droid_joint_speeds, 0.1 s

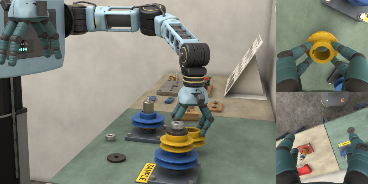R joints -14 132 39 123 -46 82 140, 356 -207 1172, 0 0 -100, 0 100 0, 112, tips 19 -66 131, 19 66 131, -19 66 131, -19 -66 131. L joints 94 29 -111 70 -80 73 -99, 574 182 933, 1 0 -100, -75 -66 0, 38, tips 19 27 130, 19 -27 130, -19 -26 131, -19 26 131. Torso joints 739. Base. Camera 1060 -793 1302, -55 80 -23, 82 57 1

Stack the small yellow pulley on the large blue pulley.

[-0.01, 0.00, 0.00, -0.01, 0.00, 0.00, -0.01, 0.00, 0.000, 0.000, 0.000, 0.000, 0.000, 0.000, 0.000, 0.000, 0.000, 0.000, 0.000, 0.000, 0.32, 0.44, -0.03, 0.73, -0.02, 0.04, 2.12, 0.79, 0.000, 0.000, 0.000, 0.000, 0.000, 0.000, 0.000, 0.000, 0.000, 0.000, 0.000, 0.000, 0.000, 0.000, 0.000, 0.00]
